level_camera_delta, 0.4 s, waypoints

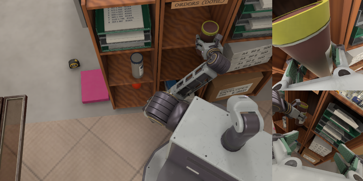R 566 992 581, -29 46 84, 89 -18 41, 112. L 290 1116 810, -4 49 87, 100 0 4, 70. Camera 2007, -4 90 44, 100 4 0

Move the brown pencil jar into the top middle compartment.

R500500500500500500500 L475489579500492500494
